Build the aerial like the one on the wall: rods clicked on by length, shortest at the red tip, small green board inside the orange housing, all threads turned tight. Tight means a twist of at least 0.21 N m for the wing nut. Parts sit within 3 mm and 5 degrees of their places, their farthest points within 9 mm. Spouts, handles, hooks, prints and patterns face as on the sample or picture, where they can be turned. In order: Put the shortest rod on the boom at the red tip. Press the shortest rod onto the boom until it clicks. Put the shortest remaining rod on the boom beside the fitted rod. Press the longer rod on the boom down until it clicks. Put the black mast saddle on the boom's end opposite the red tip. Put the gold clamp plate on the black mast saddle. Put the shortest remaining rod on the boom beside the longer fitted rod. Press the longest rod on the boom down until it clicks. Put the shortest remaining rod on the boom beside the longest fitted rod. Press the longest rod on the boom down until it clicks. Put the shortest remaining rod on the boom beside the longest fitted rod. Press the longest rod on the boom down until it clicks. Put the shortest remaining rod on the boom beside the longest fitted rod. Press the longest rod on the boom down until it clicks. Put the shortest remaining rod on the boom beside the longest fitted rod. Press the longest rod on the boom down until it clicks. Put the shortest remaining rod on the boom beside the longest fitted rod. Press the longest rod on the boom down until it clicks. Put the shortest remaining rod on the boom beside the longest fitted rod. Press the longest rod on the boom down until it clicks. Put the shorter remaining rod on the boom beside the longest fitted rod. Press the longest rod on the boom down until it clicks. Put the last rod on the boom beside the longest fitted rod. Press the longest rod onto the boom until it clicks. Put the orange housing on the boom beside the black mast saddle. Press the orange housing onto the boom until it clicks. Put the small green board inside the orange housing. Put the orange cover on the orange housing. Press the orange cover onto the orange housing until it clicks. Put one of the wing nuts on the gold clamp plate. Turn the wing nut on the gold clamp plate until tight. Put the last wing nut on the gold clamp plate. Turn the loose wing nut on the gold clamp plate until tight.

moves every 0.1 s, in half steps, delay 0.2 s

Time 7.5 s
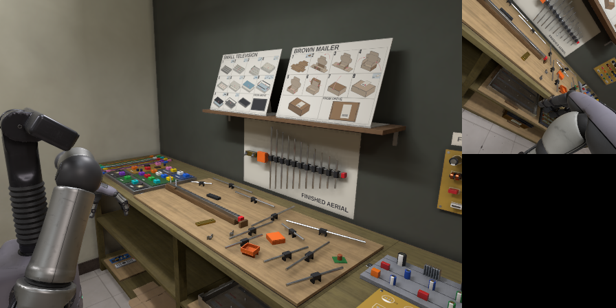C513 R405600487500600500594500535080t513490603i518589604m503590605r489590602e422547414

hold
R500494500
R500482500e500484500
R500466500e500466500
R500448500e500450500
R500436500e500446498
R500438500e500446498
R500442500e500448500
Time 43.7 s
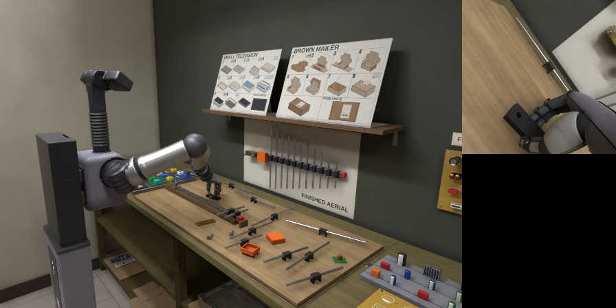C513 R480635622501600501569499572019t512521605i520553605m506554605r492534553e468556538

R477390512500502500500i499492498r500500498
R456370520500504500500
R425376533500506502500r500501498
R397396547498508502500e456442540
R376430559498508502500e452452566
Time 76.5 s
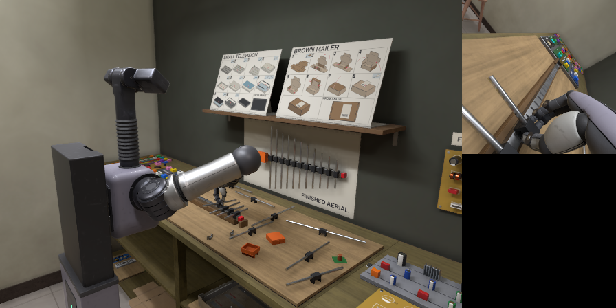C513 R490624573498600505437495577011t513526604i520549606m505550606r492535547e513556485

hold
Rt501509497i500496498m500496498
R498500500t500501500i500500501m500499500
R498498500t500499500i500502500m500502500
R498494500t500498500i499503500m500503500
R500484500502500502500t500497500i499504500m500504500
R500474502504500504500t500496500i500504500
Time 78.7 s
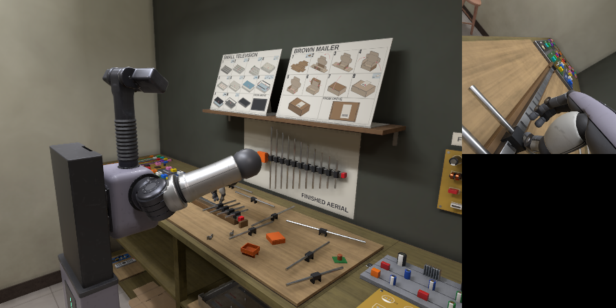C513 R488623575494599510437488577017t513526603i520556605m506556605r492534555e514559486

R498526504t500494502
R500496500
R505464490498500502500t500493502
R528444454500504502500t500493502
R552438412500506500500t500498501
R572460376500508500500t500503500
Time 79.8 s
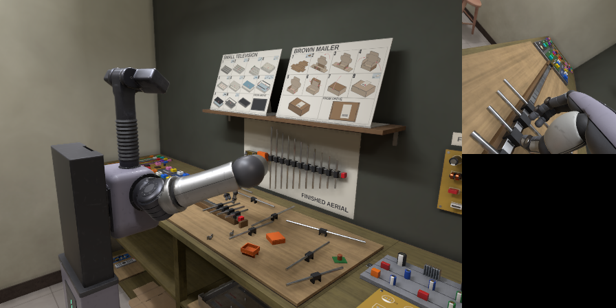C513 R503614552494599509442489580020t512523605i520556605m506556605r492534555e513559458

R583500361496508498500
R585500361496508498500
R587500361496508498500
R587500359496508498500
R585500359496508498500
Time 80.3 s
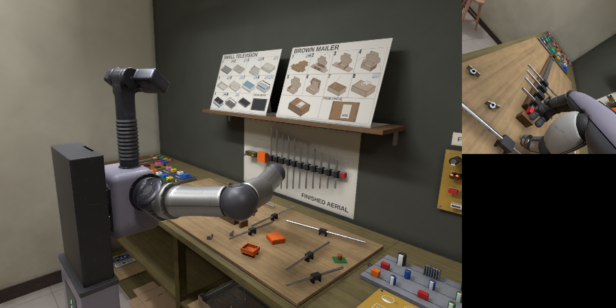C513 R521614521496600508446491584020t512523604i520556605m506556605r492534555e506571434

R585500359496508500500
R585500361496508500500
R587500361496508500500
R587498361494508497500
R587502361
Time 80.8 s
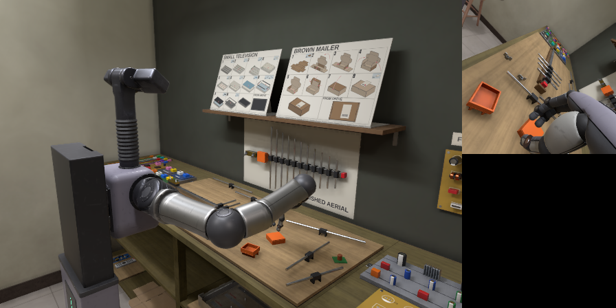C513 R540614491496600508451492587020t512523604i520556605m506556605r492534555e499582424

R583516365496508498500
R576534376496508498500
R555554409
R535560445496504498500
R516546475
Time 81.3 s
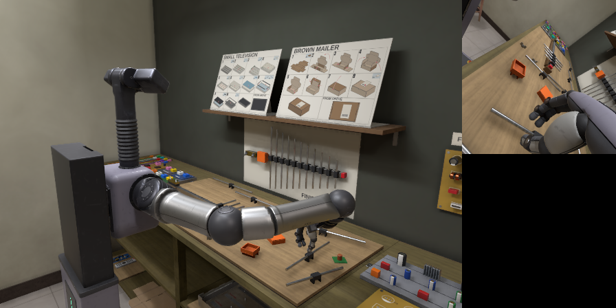C513 R558617462497600506457493590020t512523604i520556605m506556605r492534555e500580426

hold
hold
R498500502
hold
hold
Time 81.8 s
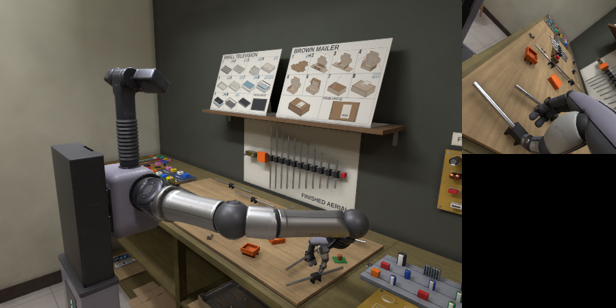C513 R563625454498600505458495591020t512523604i520556605m506556605r492534555e503578429

R498514502
R498530504498498500500
R496536504
R498532502
R498520502500500500500
hold
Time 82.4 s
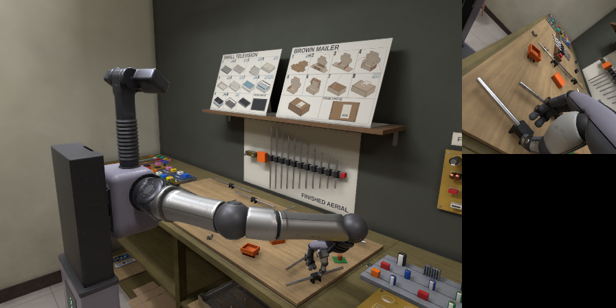C513 R563629455498600504457495590020t512523604i520556605m506556605r492534555e503579429

hold
hold
Rt500504500i500495500m500496500
Ri500494500
Rt500505500i500494500m500496500
Rt500501500i500496500m500495500
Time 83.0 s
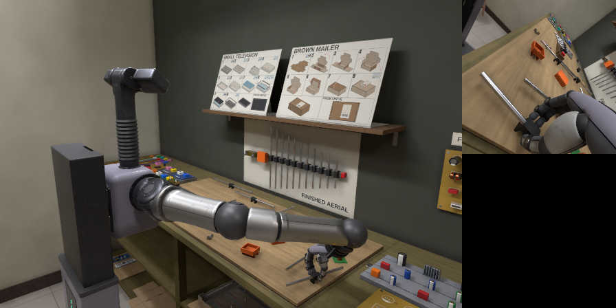C513 R563632455498600504457495590019t512524604i520555606m506555605r492534555e503579430

Ri499498499m500499500
Rt501508498i499496499m499498499r500500499
R498498500t502515495i499494497m499496497r500500497
Rt502519493i498491497m499493497
R498492502t502517494
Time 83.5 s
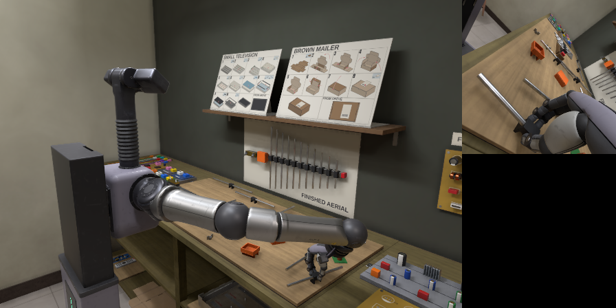C513 R563632455498600504457495590013t512525605i520551606m505551605r492534555e503579430

R495462506i498490497r500500498
R491426511500498500500m500492497r500500498
R477392534500496500500r500500498
R461380559500494500500
R442392589500494500500r500500498
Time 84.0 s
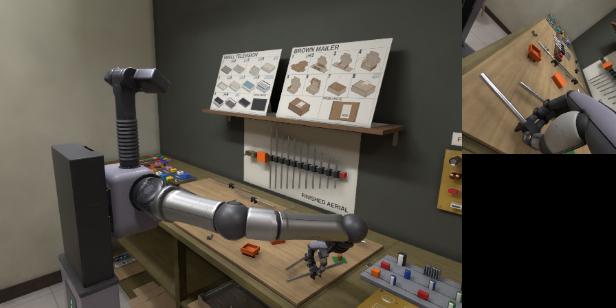C513 R562627455498600504457495590011t512528604i520551606m505551605r492534551e503579429

R428414610500492500500
R418442625500492500500
R414464633500492500500r500501498
R411482637502494500500
R411492638502494500500
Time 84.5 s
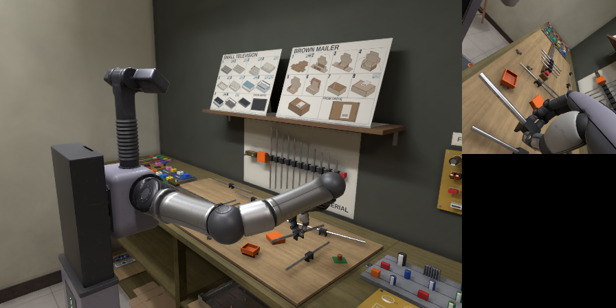C513 R551606474499600504453496588011t512527604i520551606m505551605r492534549e499580425

R411496640502492500500
R409500640502492500500t501516495r500501499e523460532
R409502642502492502500e528452543
R409502640502492502500
R409502642502492502500
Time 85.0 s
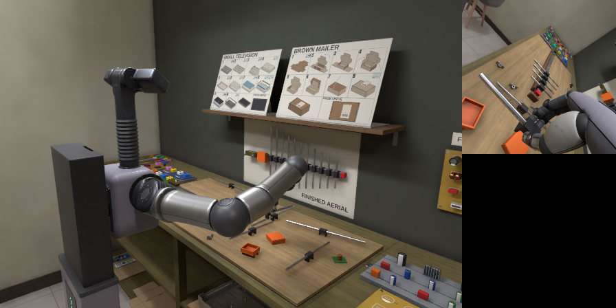C513 R532603503499600504448497585011t512527604i520551606m505551605r492535547e501575428

R411502642502492500500
R411502642502492500500
R411502640502494500500
R409502640502494500500
R409502640502494500500e514454630
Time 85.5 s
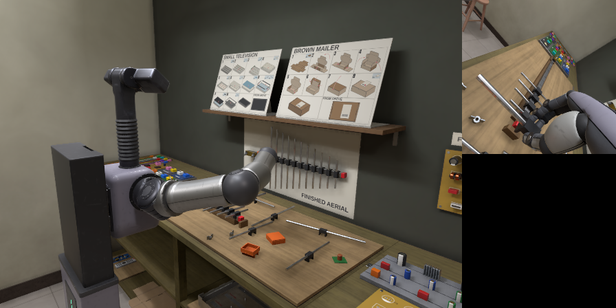C513 R513603533499600504443497582011t511527604i520550606m505551605r492536547e508561443

R411506642502492500500
R411518640502492500500
R418542631502492500500
R425566616502494500500
R449582580502496502500
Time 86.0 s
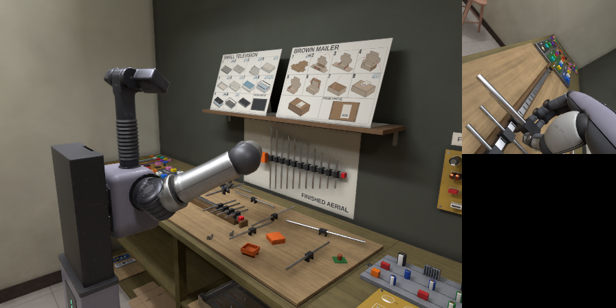C513 R494604563499600503439497579011t511527604i520550606m505551605r492536546e511550472

R470580547
R488558519504498500500
hold
hold
R498500502500500500500
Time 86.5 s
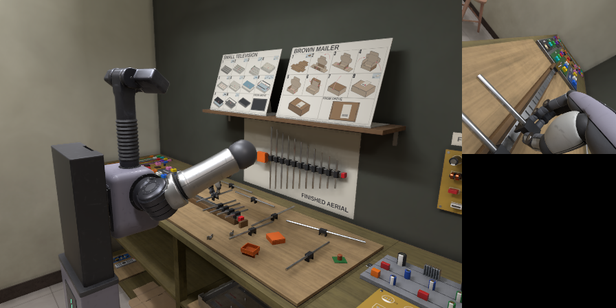C513 R484619579499600504436496577011t511527604i520550606m505551605r492536546e510554491

hold
hold
R498504502500506502500
R496510502498512502500
R496518500498512502500
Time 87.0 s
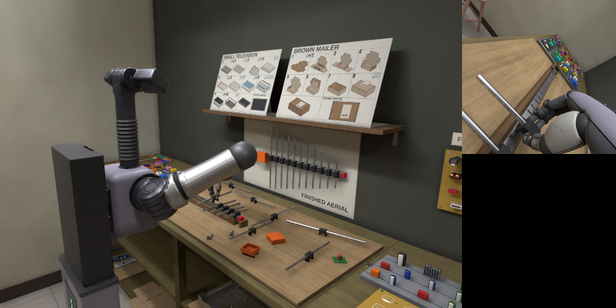C513 R484620579499600505436496576011t511527604i520550606m505551605r492536546e510554491

R496524500
R498526500
R498524500
R498516500
R498508500
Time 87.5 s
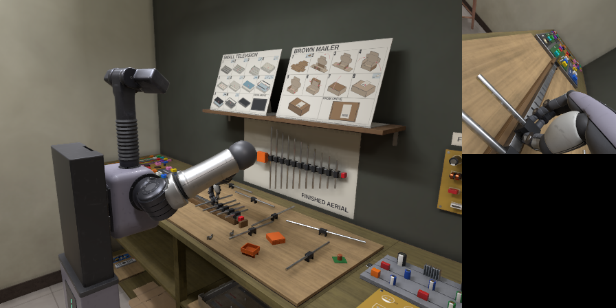C513 R484624579498600504440496580011t511527604i520550606m505551605r492536546e510554492

Rt503517494i499491497
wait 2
Rt501509498i499496499m500496499
R498500500t499500500i499500500m500499500
R498498500t500498500i500501500m500501500
R498496500t500498500i500503500m500503500
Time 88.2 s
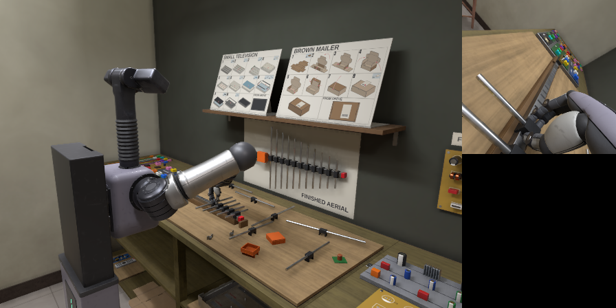C513 R484626579498600504440495580011t512527604i520550606m505551605r492536546e510555493

R500486500502500502500t500497500i500504500m500504500
R500474500504500502500
R498472502506500505500t501499500i500503500m500501500r500499503
R496476504507500507500r500499504
R491488515507500507500r500499504
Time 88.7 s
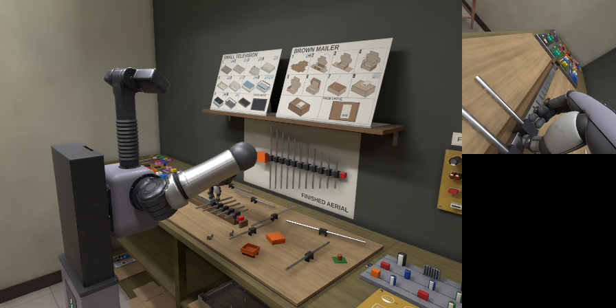C513 R484624579497600505440494580019t511523605i520554606m505555605r492536546e510555492

R488496525506500505500r500499505
R490506523r500499505
R491510515
R495516506
R498520500
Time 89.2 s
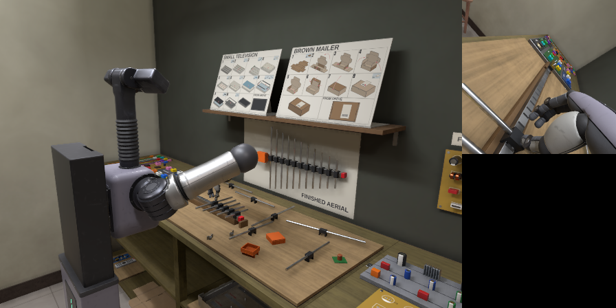C513 R482621583493599509441489580020t512523605i520556606m505555605r492534553e511556492

R500530498t501500500
R500536498
R498536500
hold
hold
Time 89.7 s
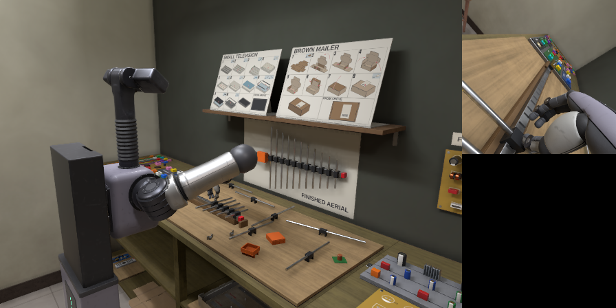C513 R482623583494599510441488580018t512525604i520556606m505555605r492534555e511557493

R498498502t502496502
R505468494t502496502
R528448462500498502500t502495502e511490441
R553438421500498500500t501498501e519494403
R575456386498498498500t500501500
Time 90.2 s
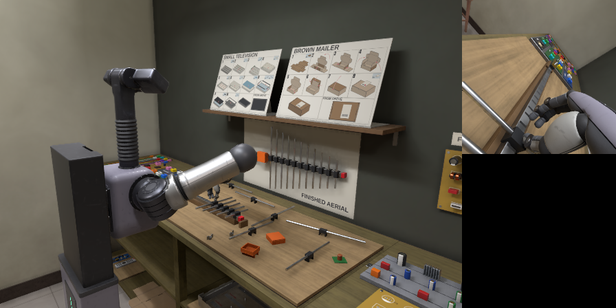C513 R482622583494599508441490580019t513524604i520556606m505555605r492534555e511556493

R586478375496496498500
R588494373t499501499
R590500372496496498500
R588500369496496498500
R588504369494496497500
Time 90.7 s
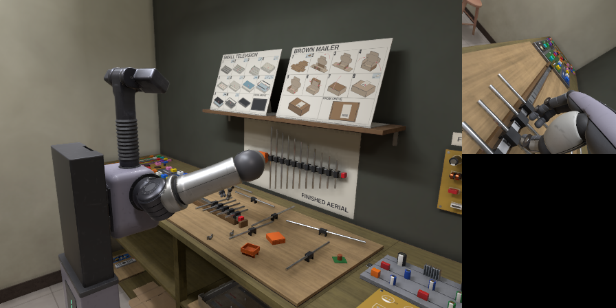C513 R498614561494600508439491579020t513523605i520556606m505555605r492534555e514557469

R586518375494496497500
R581536387494498495500
R560556415
R535564449496498498500
R514548479e501526490
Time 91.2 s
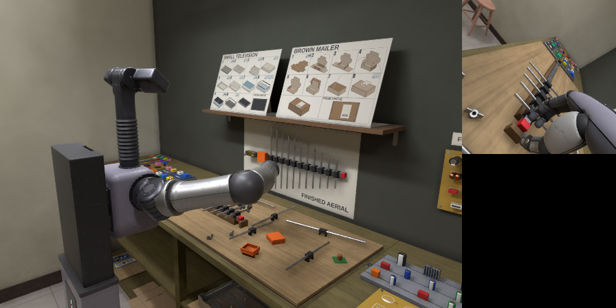C513 R517617534496600505437493578020t513523604i520556606m505555605r492534555e511566446

R503526494e502516498
Re500508498
R498500500
hold
R498500502
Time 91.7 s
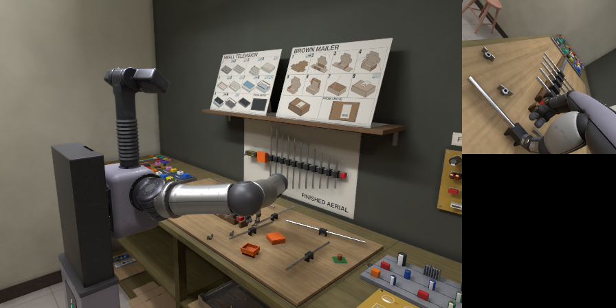C513 R521625527497600504437495577020t513523604i520556606m505555605r492534555e511571443

R500514502
R498530500
R500536500
R498532500
R498520502
